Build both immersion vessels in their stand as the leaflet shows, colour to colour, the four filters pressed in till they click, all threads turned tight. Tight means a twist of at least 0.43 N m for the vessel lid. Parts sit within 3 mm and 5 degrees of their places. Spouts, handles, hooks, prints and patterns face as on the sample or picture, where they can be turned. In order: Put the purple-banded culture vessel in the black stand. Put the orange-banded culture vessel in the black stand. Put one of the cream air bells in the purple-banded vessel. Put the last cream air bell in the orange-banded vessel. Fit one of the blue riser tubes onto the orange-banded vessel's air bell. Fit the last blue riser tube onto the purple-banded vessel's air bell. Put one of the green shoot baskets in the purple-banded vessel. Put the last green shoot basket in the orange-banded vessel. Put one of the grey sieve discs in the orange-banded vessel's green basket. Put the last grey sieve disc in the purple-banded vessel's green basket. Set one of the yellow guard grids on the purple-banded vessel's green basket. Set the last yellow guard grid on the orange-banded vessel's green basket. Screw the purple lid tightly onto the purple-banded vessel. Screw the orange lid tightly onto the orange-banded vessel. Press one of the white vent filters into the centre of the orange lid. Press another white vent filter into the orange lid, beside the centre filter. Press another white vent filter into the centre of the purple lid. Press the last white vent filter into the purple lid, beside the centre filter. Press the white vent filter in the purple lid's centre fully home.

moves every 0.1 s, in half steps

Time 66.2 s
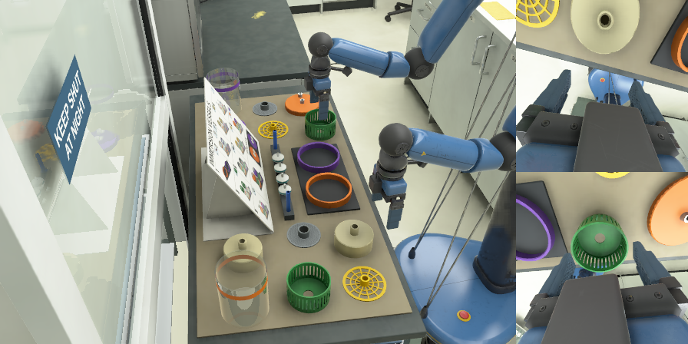C540 R538736605500600500482500598094e615698608 L568736482500600500481500598094e643701497

hold
R497498505 L493496498
R491496515 L483490495500500503460
R481492531501504504500 L466480489498498507460
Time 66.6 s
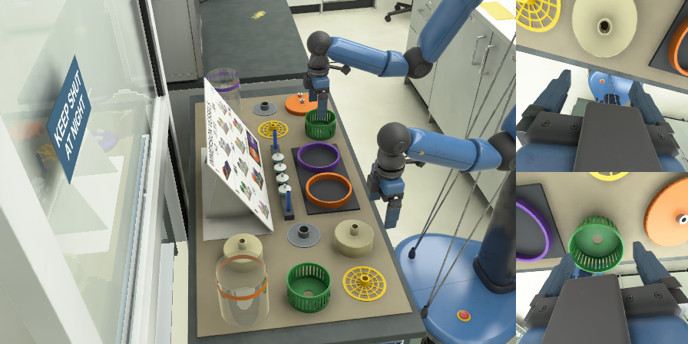C540 R536735607500600500482500598094e614698608 L566734481499600500481500598094e642700497

R470488549503510508460 L446472484496496511460
R460482565505514509460 L448472486499496511500
R453480576504518512460 L461478490499498508460
R450478581504520515500 L479488493498500504464
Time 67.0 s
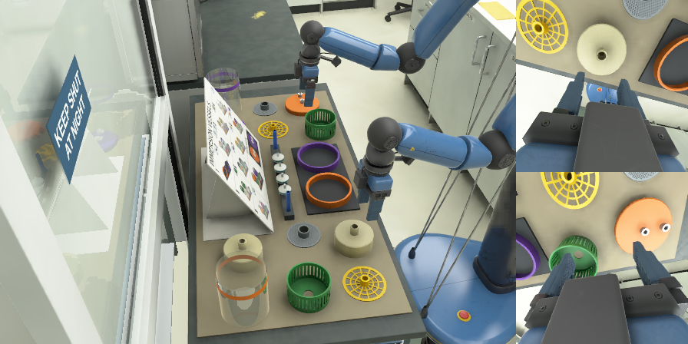C540 R527731622492600504494496600091e609695612 L556729479492600498479500598054e635698495

R450478581504520515500 L493496498
R450478581504520515460
R450478581504520515460
R453480576504518515473
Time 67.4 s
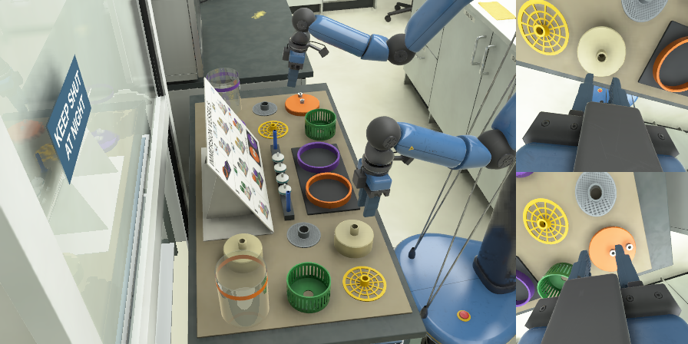C540 R516727641482598508510494599034e602691619 L555729478492600498479500598028e634697495

R458482566503514513500
R469486551500510510500 L500498500
R479490532501506507500
R491494515
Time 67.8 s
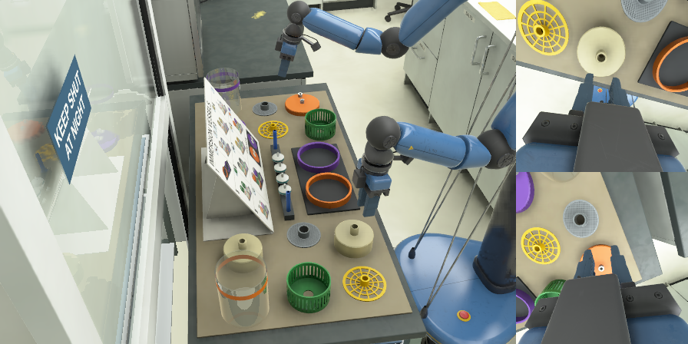C540 R510724650476597510517494598028e598687623 L555729479492600498479500598028e634697495

R498496504
hold
hold
hold
B502501500
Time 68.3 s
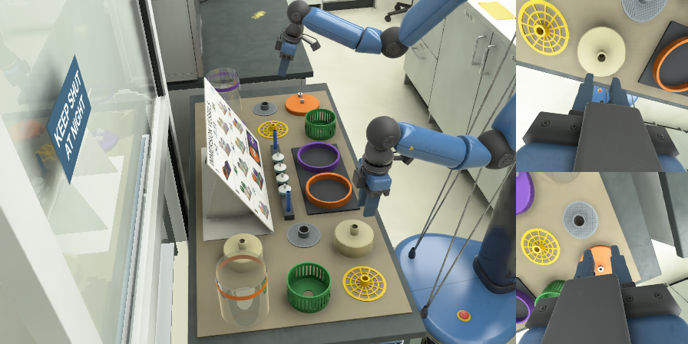C540 R510724651476597510517494598028e598687624 L555729478492600498479500598028e634697495

B505505498
B511510496
B516514495
B521518494
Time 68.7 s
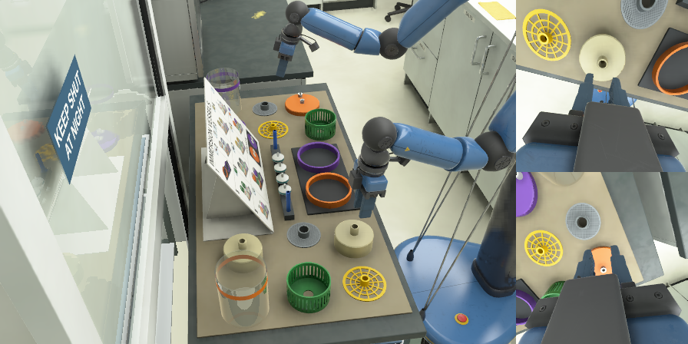C540 R508724648476597510518494598028e595687620 L551728476491600498480501598028e630697491

B525521493
B528524492
B530525491
B531527490
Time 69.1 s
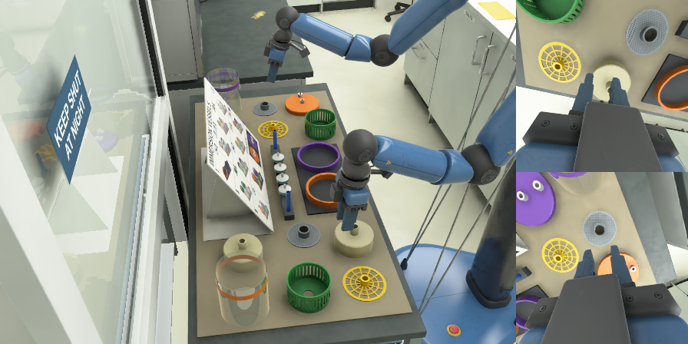C540 R499724640477597511520494598028e587687610 L539729466492600498483500598028e618697480

B531527490
B531527491
B530525491
B527523492
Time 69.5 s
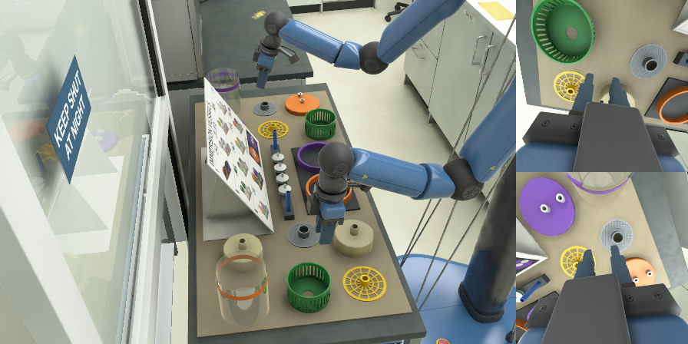C540 R490724630477597512523493597028e577687598 L524729456492600498486500599028e604697468

B524521493
B520518494
B516514495
B511509496
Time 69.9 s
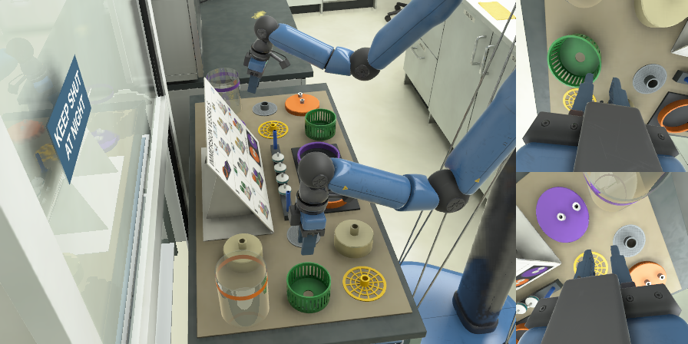C540 R483724624477597513525493597028e570687591 L514729449492600499488500599028e594697459

B506504498
hold
hold
hold
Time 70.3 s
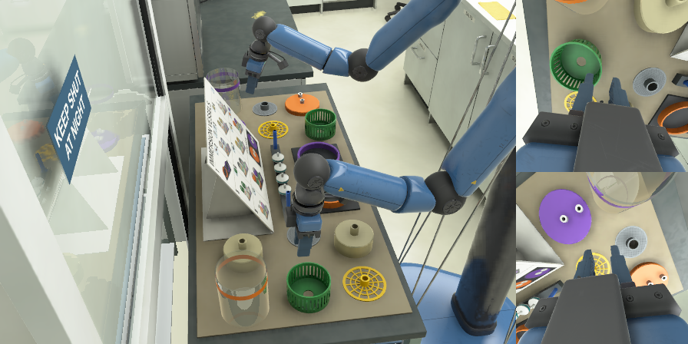C540 R483724624477597512525493597028e569687590 L513729449492600499488500599028e593697458

hold
hold
hold
hold
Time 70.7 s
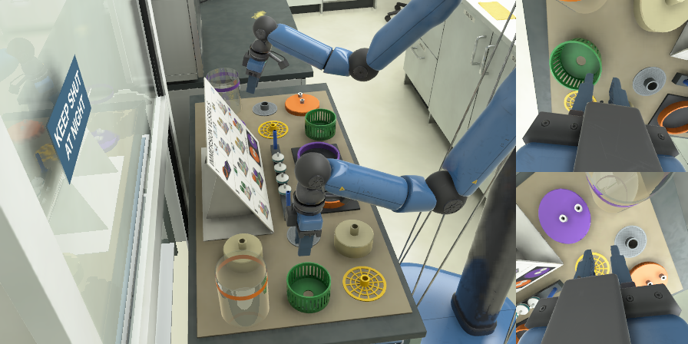C540 R483724624477597513525493597028e569687590 L513729449491600499488500599028e593697459

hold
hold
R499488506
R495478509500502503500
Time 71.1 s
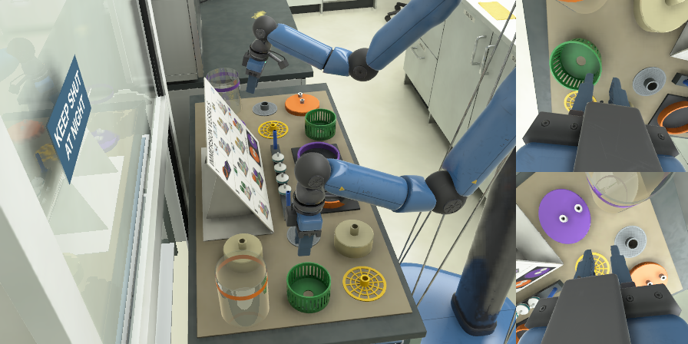C540 R483723625477597512525494597028e568687590 L513728449491600498488500599028e593697458

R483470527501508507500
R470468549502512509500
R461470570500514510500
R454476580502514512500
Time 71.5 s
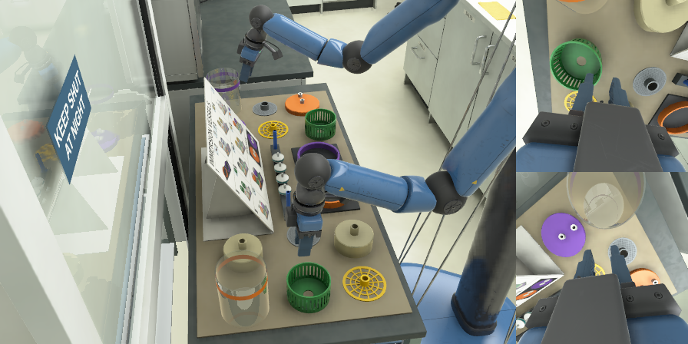C540 R477716635472595515533495594028e564681595 L513729449491600499488500599028e593697458

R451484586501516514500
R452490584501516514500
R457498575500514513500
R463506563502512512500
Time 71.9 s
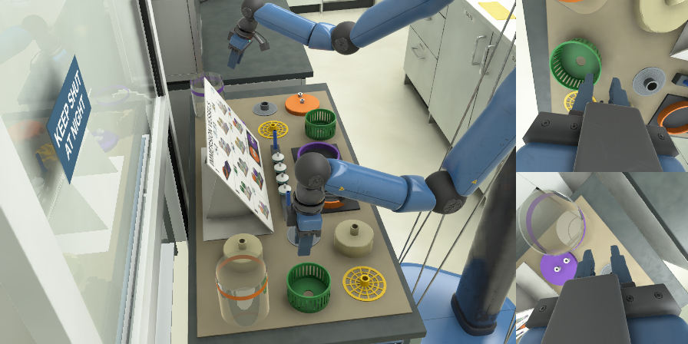C540 R466714653465592519544498590028e557670604 L513729449491600499488500599028e593697458

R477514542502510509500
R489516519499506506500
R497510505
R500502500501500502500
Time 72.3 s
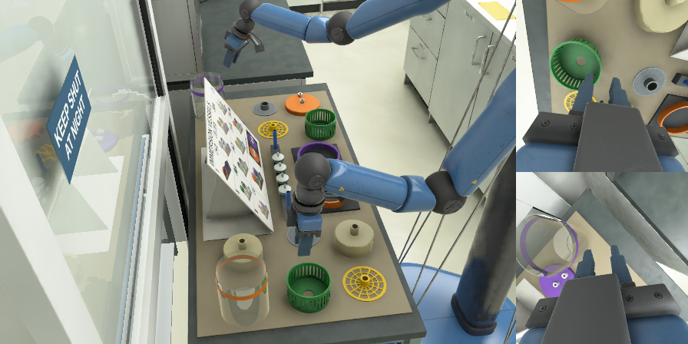C540 R463717659462590521549500587028e555666607 L513729449491600499488500599028e593697458

hold
hold
R498488497500498500500
R493480491500494503500
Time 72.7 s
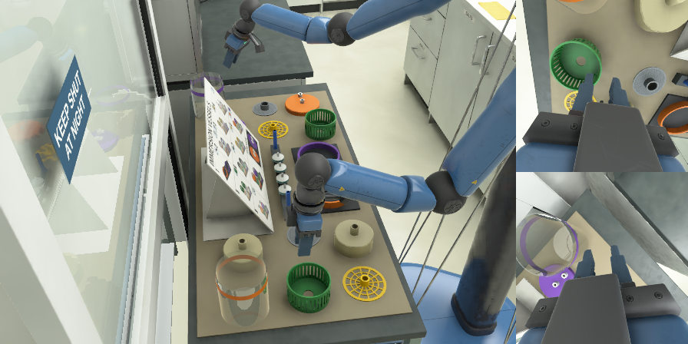C540 R463717658462590521548500588028e555666607 L513729449491600499488500599028e593697458

R481480469501484504500
R470488450501474504500
R460496434501468507500
R454506427499466508500
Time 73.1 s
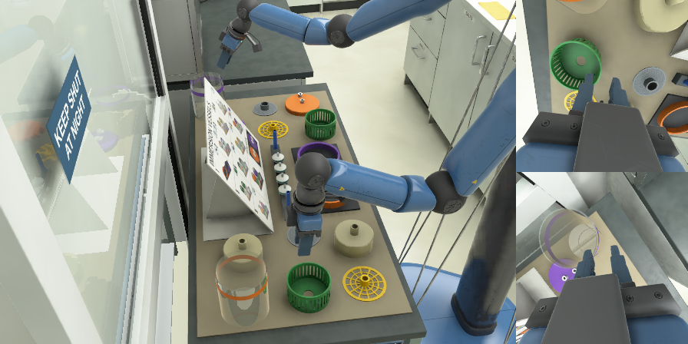C540 R456714649455588514532501595028e554667604 L513728449491600499488500599028e593697458

R450514422500466510500
R452514423503468510500
R457512427503470510500
R463508437503474510500
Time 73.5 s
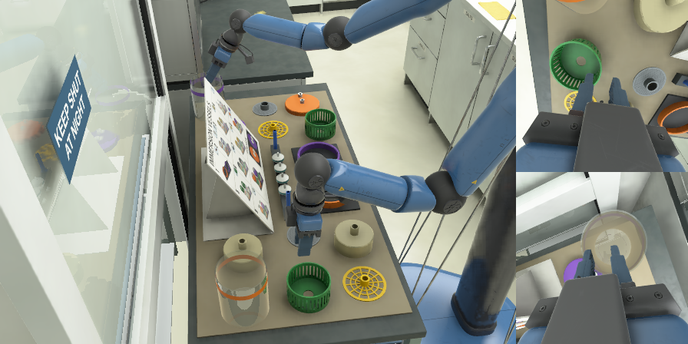C540 R445717632447585503507501600028e551666599 L513729449491600499488500599028e593697458

R474504454502482509500
R485502471501492504500
R493500488
hold
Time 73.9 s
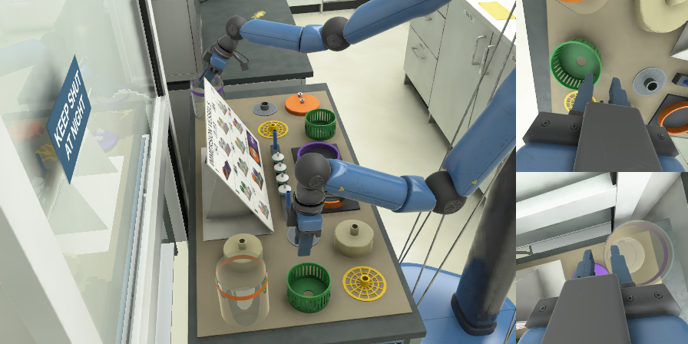C540 R441718625443582500499500600028e549665597 L513729449491600499488500599028e593697458

hold
hold
R502512499500498500500
R502524499
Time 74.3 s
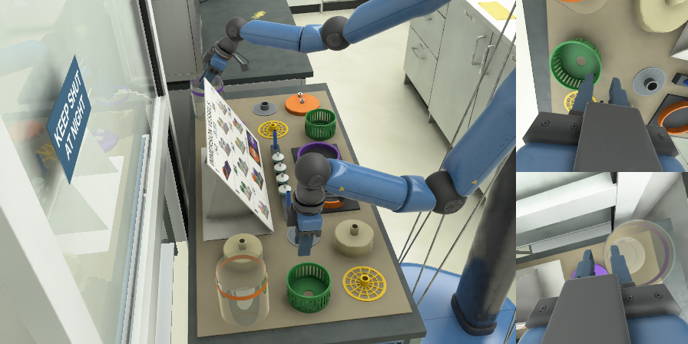C540 R441720625444583499498500600028e549665597 L513729449491600499488500599028e593697458

R501528502
R500526503
R500522500
R500516500
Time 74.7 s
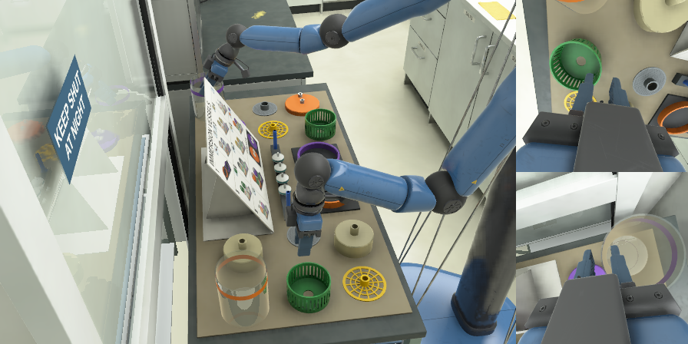C540 R441725625443582499498500600028e548663598 L513729449491600499488500599028e593697458

R502510499
R502504499
R500502500
R500500500
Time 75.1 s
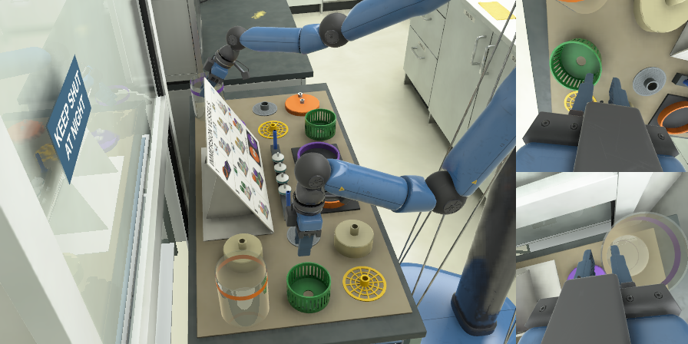C540 R441726625443582499498500600028e548662598 L513729449491600499488500599028e593697458

hold
R501500502500500500472
hold
hold
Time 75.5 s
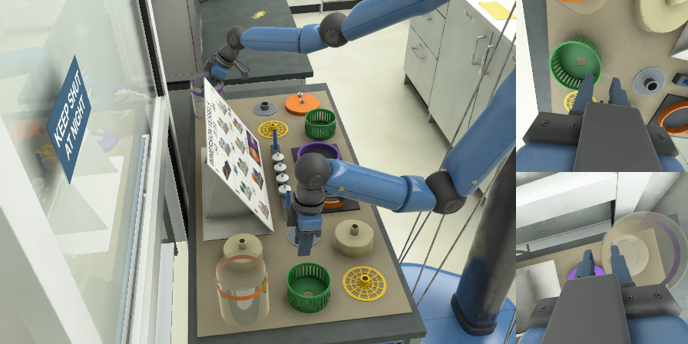C540 R441727625444583499498500600028e548662598 L513729449491600499488500599028e593697458

hold
hold
hold
R500496500
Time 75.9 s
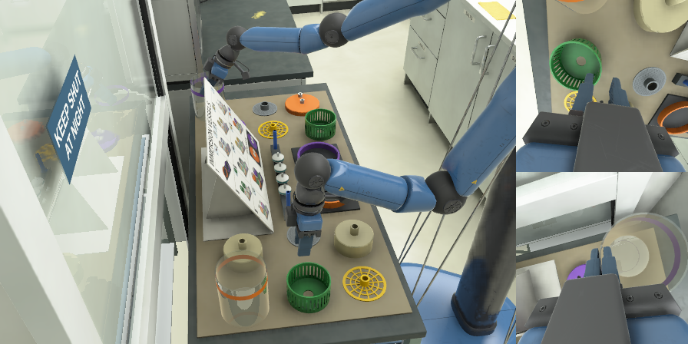C540 R441726625444583499498500600006e548662598 L513729449491600499488500599028e593697458

R500488500
R500472500
R505450496
R511432491
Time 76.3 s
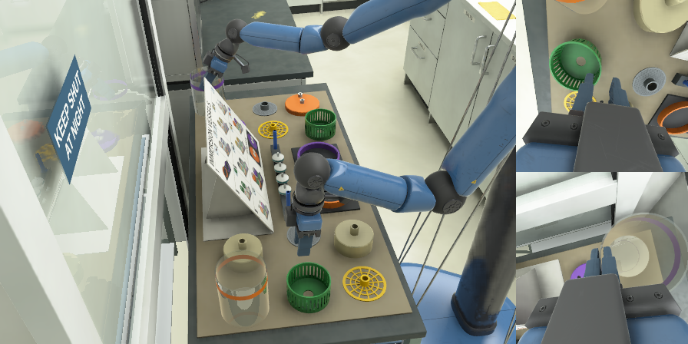C540 R442719625444583499498500600006e549665597 L513729449492600498488500599028e593697458

R523432481500498500500
R539444469500496500500
R558470454501496502500
R569494442501496502500
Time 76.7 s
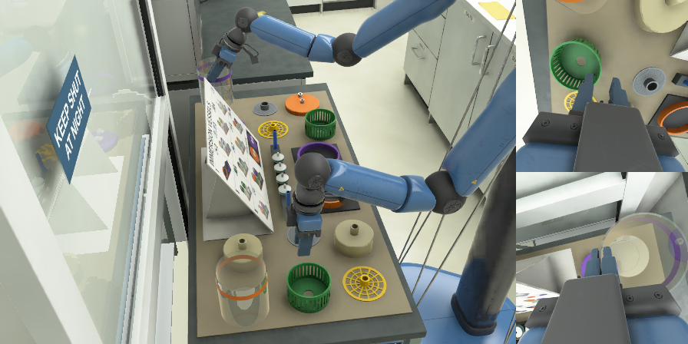C540 R450709618444583498497500600006e557676593 L513729449492600499488500599028e593697458

R572504440500496500500
R564502446500496500500
R546498461500496500500
R527494479
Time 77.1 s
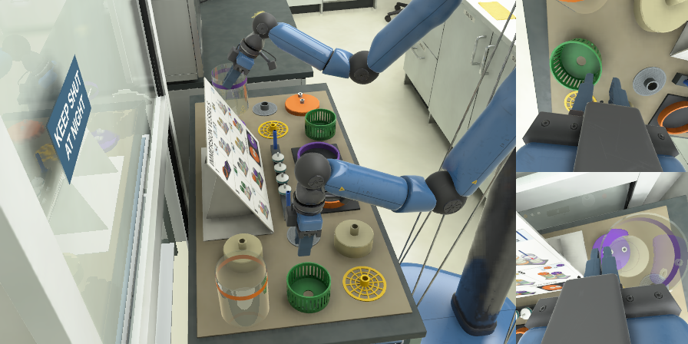C540 R464709606443582497494500600006e568687587 L513728449491600499488500599028e593697458

R511494491
hold
hold
hold
hold
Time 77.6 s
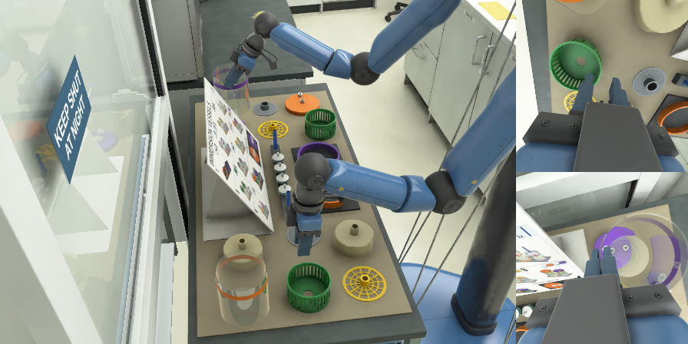C540 R464709606444583496494500600006e569688586 L513729449492600499488500599028e593697458

hold
R502498499
R502498499
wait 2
R502492499 L502494499
R503478500e500482500 L502480499e500482500
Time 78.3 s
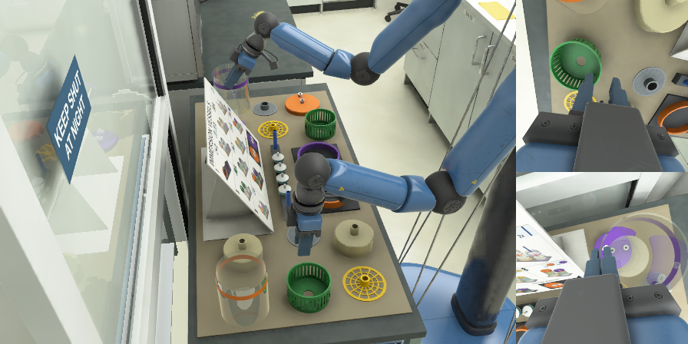C540 R464709606444583496494500600006e569688586 L513728449492600499488500599028e593697458

R501462502e500464500 L500466500e500464500
R501456502e500456500 L500458500e500456500
R502460499e502458499 L503460500e501458502
R502470499e502468499 L503470500e503468500
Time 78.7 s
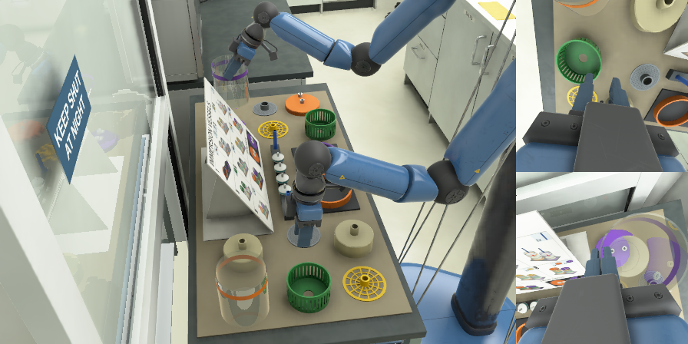C540 R464700606444583496494500600006e569679586 L513720449491600499488500599028e593688458

R502486499 L502488499
L500498500
hold
hold
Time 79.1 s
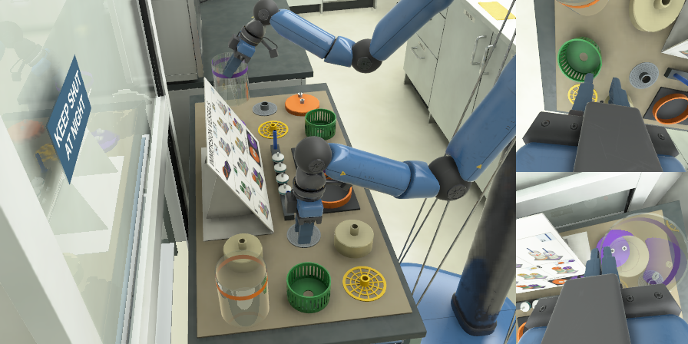C540 R464699606444583496494500600006e569678586 L513718449492600499488500599028e593687458

hold
R512486498
R523476494
R549474481500498500500 L502498499
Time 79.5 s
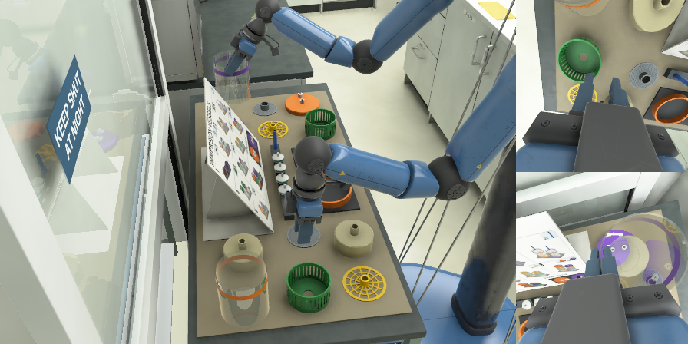C540 R467696605444583496494500600006e570679586 L513718449492600499488500599028e593687458

R573476470500496500500
R588482460503496500500
R595490452503494500500
R596498444500494500500
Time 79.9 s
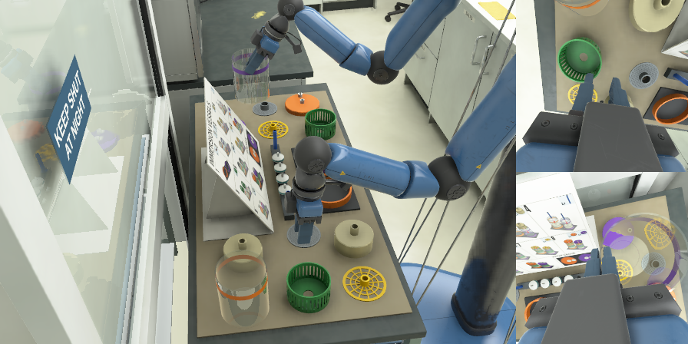C540 R482693598444582496492499600006e583687581 L513718449492600499488500599028e593687458

R593502441
R589508439500496500500
R586514434500494500500
R583518431
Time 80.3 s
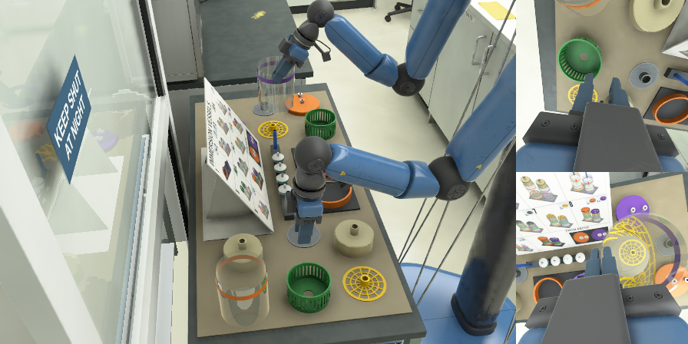C540 R504694583444582493488500599006e601693574 L513718449492600499488500599028e593687458

R581522428500496500500
R577526426500494500500
R574530426
R568536425500496500500
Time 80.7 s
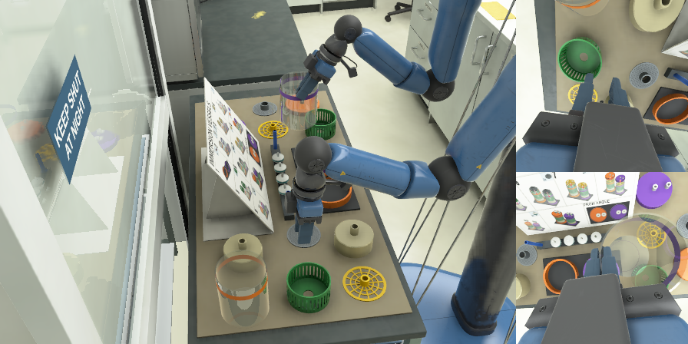C540 R521700567444582492485499599006e621695570 L513718449491600499488500599028e593687458

R563544425500496500500
R552552430499494498500
R541554442
R524546466500498500500
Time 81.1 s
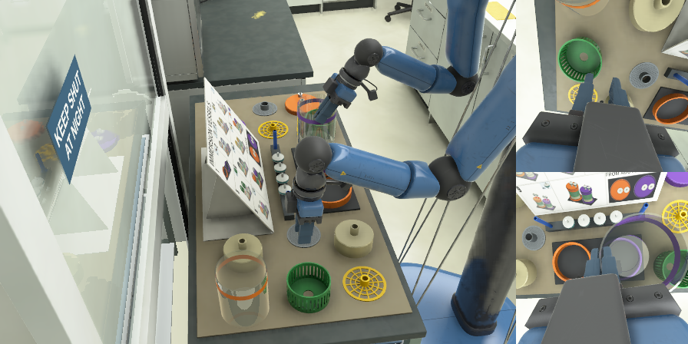C540 R533711551444582490482500598006e637694574 L513718449491600499488500599028e593687458

R510534484
R503516495
hold
R500498500
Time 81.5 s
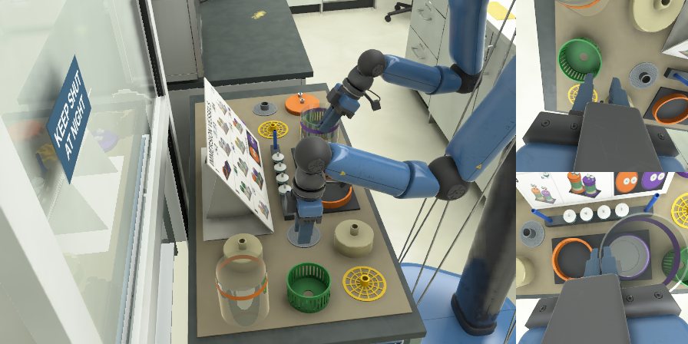C540 R534716549444582490482500598006e640693576 L513718449491600499488500599028e593687458

hold
R500500500
R500504500500498500500
R500506500
R501508502500500500500
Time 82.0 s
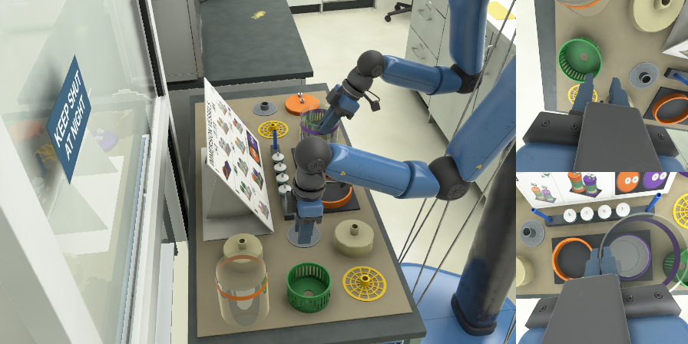C540 R534717549444582489481500598006e640693576 L513718449491600499488500599028e593687458

R501508502
R500510500
R502512499500500500500
R503516500
